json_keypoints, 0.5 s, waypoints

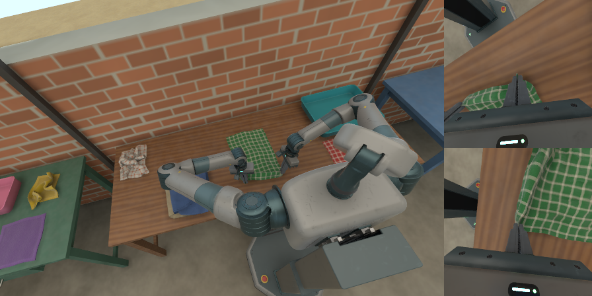R 401 -52 54, -9 18 -98, 100 1 -9, 2. L 402 177 54, -9 -10 -99, 33 94 -12, 3. Base. Camera -108 310 1198, 56 -4 -83, -23 -97 -11
{"right": {"points": [411.4, -72.6, 171.3, 389.9, -51.7, 54.5, 412.2, -51.4, 52.6]}, "left": {"points": [412.6, 189.7, 172.6, 405.9, 188.1, 52.2, 398.5, 166.9, 55.0]}, "base": [0.0, 0.0, 0.000]}

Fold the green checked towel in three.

{"right": {"points": [437.4, -71.3, 156.0, 386.7, -53.0, 48.3, 405.5, -51.9, 41.5]}, "left": {"points": [435.7, 189.4, 157.7, 398.5, 186.8, 43.2, 390.1, 169.4, 48.1]}, "base": [0.1, 0.0, 0.000]}
